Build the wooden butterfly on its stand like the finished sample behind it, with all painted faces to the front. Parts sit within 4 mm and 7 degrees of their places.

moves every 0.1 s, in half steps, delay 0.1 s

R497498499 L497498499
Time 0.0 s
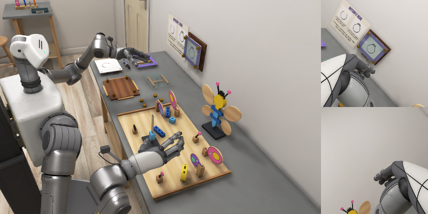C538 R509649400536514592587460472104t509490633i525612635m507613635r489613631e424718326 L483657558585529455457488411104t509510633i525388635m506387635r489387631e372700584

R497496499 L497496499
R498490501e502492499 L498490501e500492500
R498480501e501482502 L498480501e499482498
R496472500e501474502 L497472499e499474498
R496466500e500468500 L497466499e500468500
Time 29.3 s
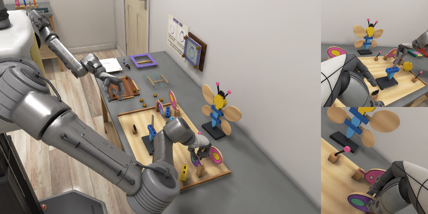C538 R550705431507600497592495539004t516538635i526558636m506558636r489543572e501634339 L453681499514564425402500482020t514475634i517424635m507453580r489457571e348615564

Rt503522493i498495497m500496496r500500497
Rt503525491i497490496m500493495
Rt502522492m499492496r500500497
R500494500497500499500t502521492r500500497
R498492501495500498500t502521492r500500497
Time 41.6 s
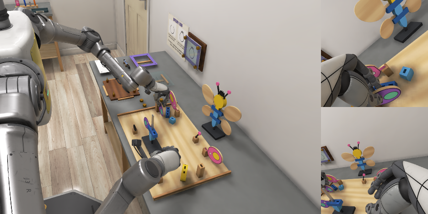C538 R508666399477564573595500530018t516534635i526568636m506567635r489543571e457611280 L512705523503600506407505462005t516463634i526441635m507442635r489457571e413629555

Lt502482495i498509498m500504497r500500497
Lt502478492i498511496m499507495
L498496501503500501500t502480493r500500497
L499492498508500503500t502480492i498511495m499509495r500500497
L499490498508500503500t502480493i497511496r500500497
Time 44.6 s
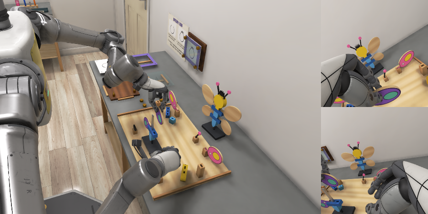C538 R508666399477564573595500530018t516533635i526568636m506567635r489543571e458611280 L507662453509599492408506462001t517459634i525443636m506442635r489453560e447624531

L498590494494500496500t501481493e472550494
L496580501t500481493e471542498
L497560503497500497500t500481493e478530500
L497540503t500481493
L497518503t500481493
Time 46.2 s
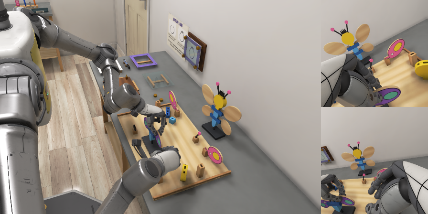C538 R508666399477564573595500530018t516533635i526568636m506567635r489543571e458611280 L506689450514598486408508462001t517459634i525443636m506442635r489454560e439639528

L499516496510500505500t499481493
L499516496510500505500t499481493m500507497
L499514498508500503500t499481493
L500508500t499481493
L498502501t499481493
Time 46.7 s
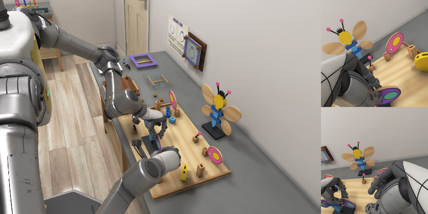C538 R508666399477564573595500530018t516533635i526568636m506567635r489543571e458611280 L507693449510599495408508463001t517459634i525443636m507442635r489454560e442640524

Lt499481493
Lt499481493
Lt499486495i498510496m499506497
Lt500495499i500503499m500502499
Lt500501500i500499500m500499500
hold
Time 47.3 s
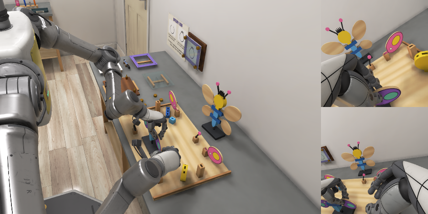C538 R508666399477564573595500530018t516534635i526568636m506567635r489543571e458611280 L507694449510599495407508463002t517461635i526442636m507442635r489454560e442640524

Li499499500m500499500
Lt500500499m500499500
Lt500502500i500497500m500497500
Lt499507500i500492500m500493500r500501503
Lt499507500i500492499m500493500r500501506
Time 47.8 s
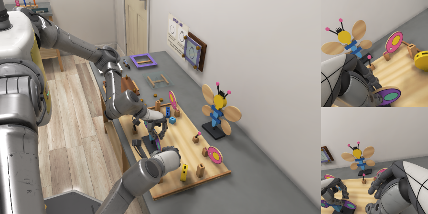C538 R508666399477564573595500530018t516534635i526568636m506567635r489543571e458611280 L507694449510599495407508463007t516463634i525439636m507439635r489454560e442640524

Lt499503500m500495500r500501506
Li501498500r500501506
Lt500499500r500501505
Lr500501504
Lr500501502
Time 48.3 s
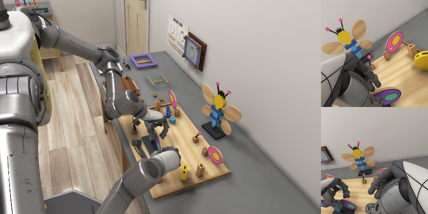C538 R508666399477564573595500530018t516533635i526568636m506567635r489543571e458611280 L507694449510599495407508463019t516467634i526432636m507432635r489456570e442640524

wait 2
L498496501
L496482500e509486501
L496462501
L498442512497496499500
L499428526495492498500
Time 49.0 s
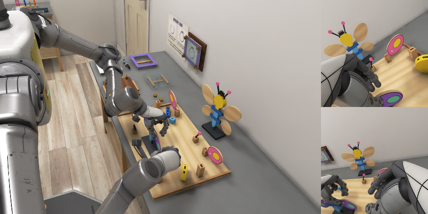C538 R508666399477564573595500530018t516533635i526568636m506567635r489543571e458611280 L507688449511599494408508462019t516467634i526432636m507432635r489457571e443638524

L501420540490488495500e497468536
L503418546487486494500e492466540
L504424543490486495500e490474534
L504436537490488497500e491476527
L502452527492492497500e494480522
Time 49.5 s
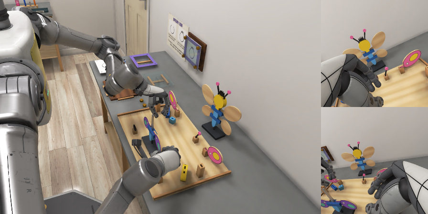C538 R508666399477564573595500530018t516533635i526568636m506567635r489543571e458611280 L508667460516598486413507451019t516467634i526432636m507432635r489457571e441631534

L500466517495494498500
L497484510
L497494503
hold
L498498501
hold
Lt499504501i499494501m499503497
Lt497517502i498479503m499515484
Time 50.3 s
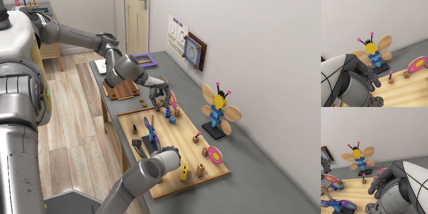C538 R508666399477564573595500530018t516533635i526568636m506567635r489543571e458611280 L509662463517597484415506448019t516467634i526432636m507432635r489457571e440628537

Lt495532501i497466501m499522465
Lt494536498i494467498m500515454
Lt496526497i494478496m501503467
Li494490497m501499483
hold
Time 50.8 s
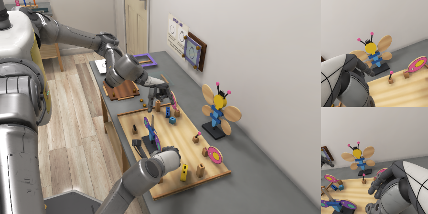C538 R508666399477564573595500530018t516534635i526568636m506567635r489543571e458611280 L509662463517597484415506448068t509506634i520391636m506454586r489457571e440628537

Lm500500497
Lt501497500i500502500
Lt501493501i500505501
Lt502491501i500508501
Lt502490500i500509500
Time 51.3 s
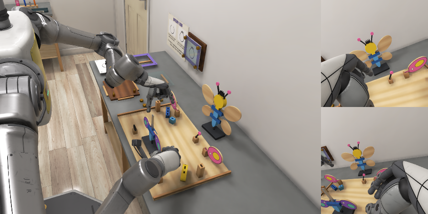C538 R508666399477564573595500530018t516533635i526568636m506567635r489543571e458611280 L509662463517597484415506448068t509506633i516391635m506453580r489457571e440628537

Lt502490500i500510500
Lt502490500i500510500
Lt502490500i500510500
Lt502489500i500510500
Lt502489500i500510500
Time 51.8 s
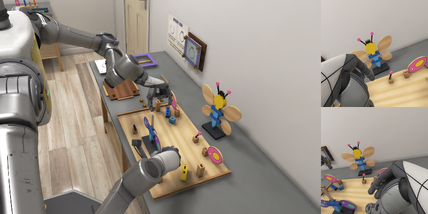C538 R508666399477564573595500530018t516533635i526568636m506567635r489543571e458611280 L509662463517597484415506448043t512490634i516408635m506453580r489457571e440628537

Lt502490500i500510500
Lt500501500i500502500
Lt500495499i501508499m500500498r500500499
Lt500502500i500503500m500500501r500500501
Lt500498500i499503500m500500501r500500501
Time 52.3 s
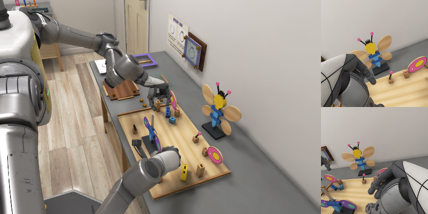C538 R508666399477564573595500530018t516533635i526568636m506567635r489543571e458611280 L509662463517597484415506448028t514480634i517419635m506453579r489457571e440628537

hold
Lt501491499i501509498m500500498r500500498
Lt500500501i500501500m500500501r501500500
Lm500500501
Lt499502501r500500501
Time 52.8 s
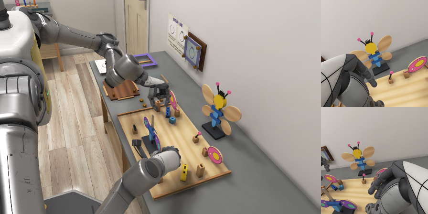C538 R508666399477564573595500530018t516533635i526568636m506567635r489543571e458611280 L509662463517597484415506448021t514476634i517425635m507453580r490457571e440628537

Lt500499500
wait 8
L497500503499500498500
L500510515499498496500
L505524530497494497500
L510540548491490495500
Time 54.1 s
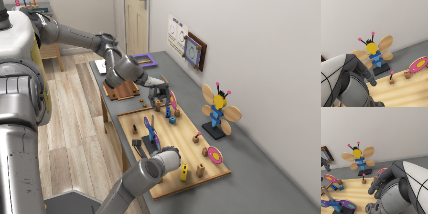C538 R508666399477564573595500530018t516533635i526568636m506567635r489543571e458611280 L509663465519597483416507447022t514476634i516422635m507453580r489457571e438628538

L513552561491488493500
L513560570488486492500e445524528
L514564574487484490500e442524527
L517568575487484490500e443526520
L517568575488484492500
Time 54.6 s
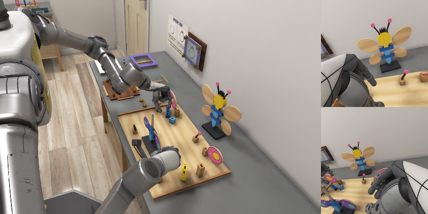C538 R508666399477564573595500530018t516534635i526568636m506567635r489543571e458611280 L514679482527593477423506436022t514476634i516422635m507453580r489457571e425635545

L515566576488484492500
L516566578489484489500
L517568575489484489500e461528498
L516566573487486490500e468526495
L516562562490488491500e476528488
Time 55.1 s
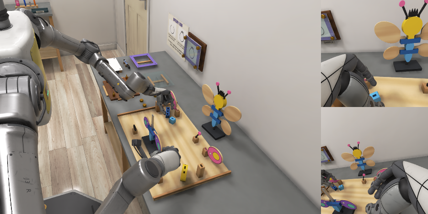C538 R508666399477564573595500530018t516533635i526568636m506567635r489543571e457611280 L520698502538588471434504425022t514476634i516422635m507453580r489457571e412642547

L513558549493488492500e486528482
L510546526496492495500
L506534509
L503516501499498498500
hold
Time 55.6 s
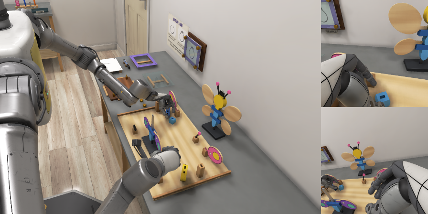C538 R508666399477564573595500530018t516533635i526568636m506567635r489543571e457611280 L524711511543585470439503421022t514476634i516422635m507453580r489457571e408648543

hold
hold
L503512497
L508526493
L508532493
L507526495
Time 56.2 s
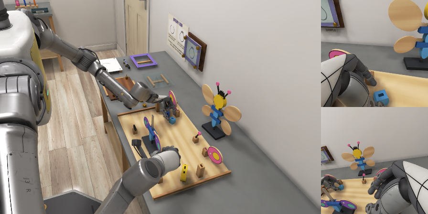C538 R508666399477564573595500530018t516533635i526568636m506567635r489543571e457611280 L525714510544585470439503421022t514476634i516422635m507453580r489457571e409651540

L504514499
hold
L496498501
hold
Lt501498500i500501500
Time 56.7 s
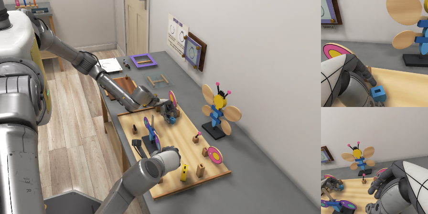C538 R508666399477564573595500530018t516533635i526568636m506567635r489543571e457611280 L526718509544585470439503421022t514476634i516422635m507453580r489457571e410653538

Lt501494500i500505500
Lt502491500i500508500
Lt502490500i500511500
Lt500497499i500503499
Lt501492498i501508498m500500498r500500498
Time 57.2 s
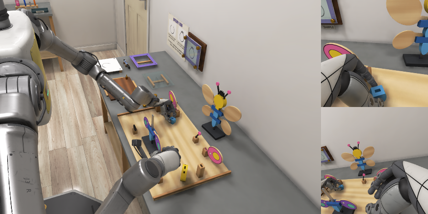C538 R508666399477564573595500530018t516533635i526568636m506567635r489543571e457611280 L526718509544585470439503421010t516468634i517430636m507453580r489457571e410653538

Lt501487496i502512496m500500496r500500497
Lt501485496i502514496r500500497
L498496501t501485496m500500497r500500497
L498480501t501486496m500500497r500500497e506488510
L497460499t501486496m500500497r500500497e506478521
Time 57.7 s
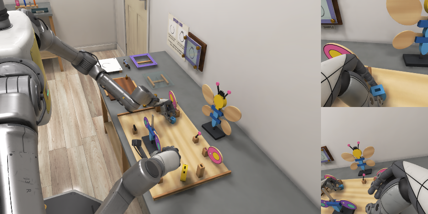C538 R508666399477564573595500530018t516533635i526568636m506567635r489543571e457611280 L526718509544585470439503421006t516465634i517432635m507453576r489456568e410653538

L493438492500506500500t501486496m500500497r500500497e503468529
L486424486498512501500t501486496m500500497r500499497e498460537
L481410479498516501500t501486496m500500497r500499497e498452544
L476406473500518500500t501486496m500500497r500499497e500446543
L476406466500520500500t501486496m500500497r500499498e501444540
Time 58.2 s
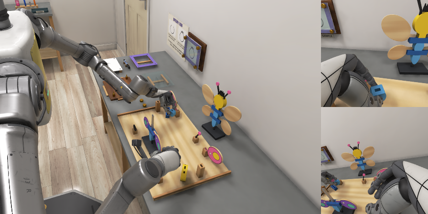C538 R508666399477564573595500530018t516533635i526568636m506567635r489543571e457611280 L523700506541585466434502425006t516465634i517432635m507453571r489456563e409644547

L473412459500522500500t501486496m500499498r500499499e501446536
L467420449498524501500t501486496m500499498r500498499
L463426439498524501500t501486496m500499499
L458440431500522500500t501486496
L457450423500522500500t501486496e515478505
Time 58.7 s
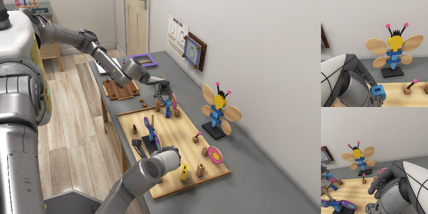C538 R508666399477564573595500530018t516533635i526568636m506567635r489543571e457611280 L515677493534585459420503440007t516465634i517432635m507452568r489453560e409631555

L455458419498522501500t501486496i502514496
L456460421498520501500t501486496
L458466426498520501500t501486496
L464474437500518500500t501486496e523494493
L477494458500510500500t501486496
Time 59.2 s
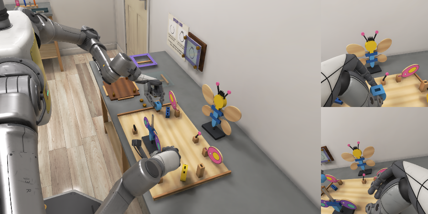C538 R508666399477564573595500530018t516533635i526568636m506567635r489543571e457611280 L503666472526585453410503456007t516465634i517432635m507452568r489453560e413628555

L487512479498506501500t501486496
L493514494t501486496
L496504500t501486496
Lt501486496
Lt501486496
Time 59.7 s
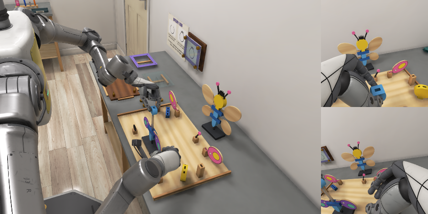C538 R508666399477564573595500530018t516534635i526568636m506567635r489543571e458611280 L500667466523584451408502461007t516465634i517432635m507452568r489453560e415630553

Lt501486496
L496502500500498500500t501486496
L493506498498496501500t501486496
L493508498t501486496
L496510500500500500500t501486496
L496512501t501486496
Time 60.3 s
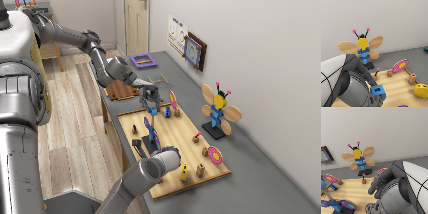C538 R508666399477564573595500530018t516533635i526568636m506567635r489543571e457611280 L500669465523584451409502459007t516465634i517432635m507452568r489453560e414632553

L496512501t501486495
L496516501t501486495
L498520501t501487496
L498528501t500487496
L496538501t500487496e493514494
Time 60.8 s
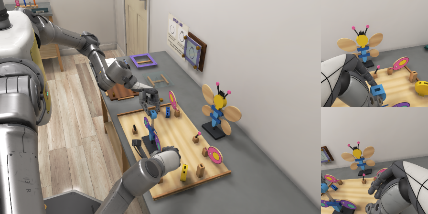C538 R508666399477564573595500530018t516534635i526568636m506567635r489543571e457611280 L500674465523584451409502460007t516465634i517432635m507452568r489453560e413634552

L496546501t500487496
L498550501t500487496
L498552501t500487496
L496548501t500487496
L496536501t500486496
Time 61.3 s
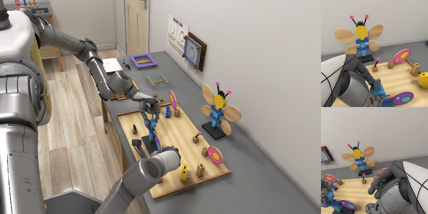C538 R508666399477564573595500530018t516533635i526568636m506567635r489543571e458611280 L499687465523584451408502460007t516465634i517432635m507452568r489453560e409641549

L498522501t500487496
L498510501t500487496
Lt500486496
Lt500486496
Lt500486496
Lt500490497i501511497
Lt500497499i500504499
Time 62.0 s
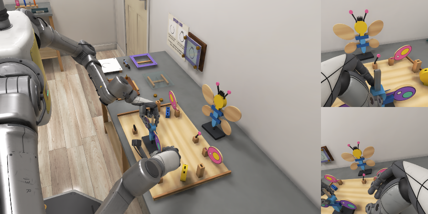C538 R508666399477564573595500530018t516533635i526568636m506567635r489543571e458611280 L499692465523584451409502460007t516465634i517432635m507452568r489453560e407644547

Lt500501500i500499500
hold
Li500499500
Lt500501500i500499500
Lt499503500i500497500
Lt499508500i500494500m500501503r500501503
Lt499506500m500502506r500503506
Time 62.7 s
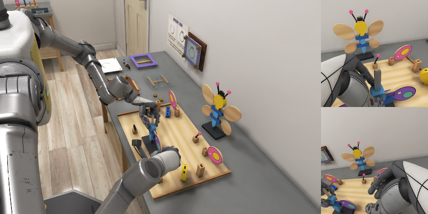C538 R508666399477564573595500530018t516534635i526568636m506567635r489543571e458611280 L499692465523584451409502460013t515469634i516428635m507452568r489453560e407644547

Li500497500m500502508r500503507
Lt500501500m500500507r500502507
Lt500501500m500499506
Lm500500502r500500503
Lm500500502
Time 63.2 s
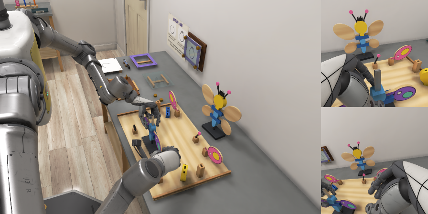C538 R508666399477564573595500530018t516533635i526568636m506567635r489543571e458611280 L499692465523584451409502460019t515474634i516424635m507453579r489457570e407644547

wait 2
L496496501
L494482507e506484510
L493466516e507470519
L498464533507506502500
L505472552517512504500
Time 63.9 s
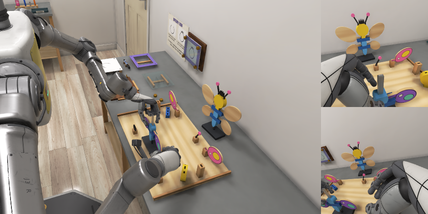C538 R508666399477564573595500530018t516533635i526568636m506567635r489543571e458611280 L499687468523585452408502460020t514474634i517424635m507453580r489457571e408641549

L511482567523516504500
L516490573527518504500
L517496575530520505500e521422531
L517496575528520506500
L515496576528520506500
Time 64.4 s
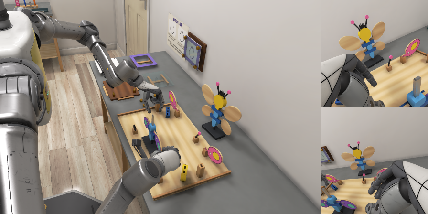C538 R508666399477564573595500530018t516533635i526568636m506567635r489543571e458611280 L503685487512595471403506477020t514474634i517424635m507453580r489457571e411623559

L514498574530520505500
L515500571530520505500
L518504568529520503500
L521514558529518503500e525470497
L523526547529518502500e531484490
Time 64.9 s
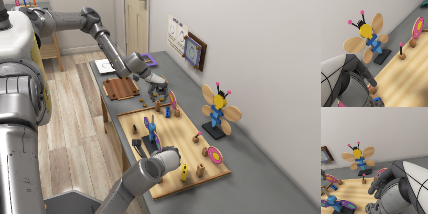C538 R508666399477564573595500530018t516534635i526568636m506567635r489543571e457611280 L508686508505600497400505497020t514474634i517424635m507453580r489457571e414607563

L526540533530520499500e534506482
L527552524529520497500e532522479
L527560515529520497500
L529566508528520495500
L526566505524516495500
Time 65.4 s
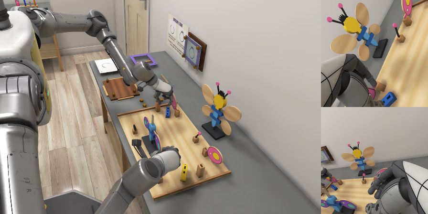C538 R508666399477564573595500530018t516534635i526568636m506567635r489543571e457611280 L516699516508597523402503518020t514474634i517424635m507453580r489457571e423609558

L519562505517512495500
L512548504511508496500
L503534503506504498500
L499516503
L498504501
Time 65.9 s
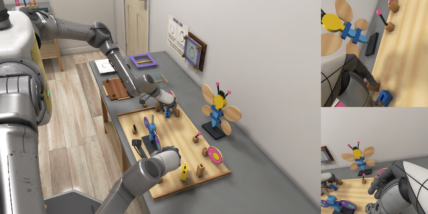C538 R508666399477564573595500530018t516534635i526568636m506567635r489543571e457611280 L520713518512593534404503526020t514474634i517424635m507453580r489457571e427621551

hold
hold
L497510503
L498524507e505514490
L500528506
L500524504
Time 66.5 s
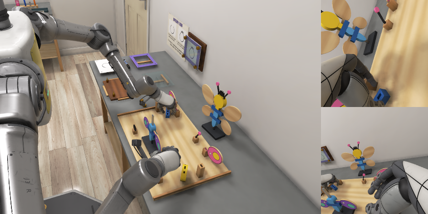C538 R508666399477564573595500530018t516533635i526568636m506567635r489543571e457611280 L521716519512593534404503526020t514474634i517424635m507453580r489457571e427623550

L499512503
hold
L496498501
hold
Lt500499500i500502500
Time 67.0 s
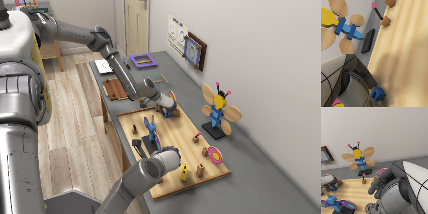C538 R508666399477564573595500530018t516533635i526568636m506567635r489543571e457611280 L521719519512593534404503526020t514474634i517424635m507453580r489457571e427626549

Lt501496500i500505500
Lt501492500i500508500
Lt502491500i500505500
Lt500497500i500505500
Lt500501500i500502500
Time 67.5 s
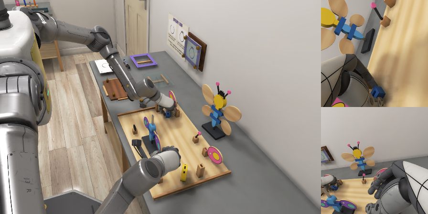C538 R508666399477564573595500530018t516533635i526568636m506567635r489543571e457611280 L521719519512593534404503526009t516467634i517430636m507453580r489457571e427626549

Lt500496499i501508498m500500499r500500499
Lt501489497i502512496m500500497r500500497
L498496501t501485495i502514495m500500496
L498478501t501485495r500500497
L497458499t501484495i502513496m500500497r500500497
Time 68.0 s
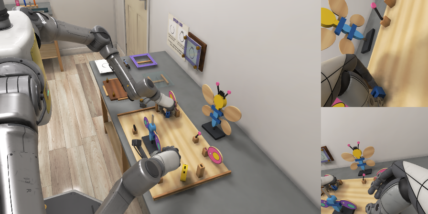C538 R508666399477564573595500530018t516533635i526568636m506567635r489543571e457611280 L521719519512593534404503526007t516467634i517434635m507453576r489457568e427626549

L496434491t501485496m500500497r500500497
L493416483t501485496m500500497r500500497e511436522
L493404477500498500500t501485496m500500497r500499497e516432518
L492400473500496500500t501485496m500500497r500499497e512434515
L488398470t501485496m500500497e511430513
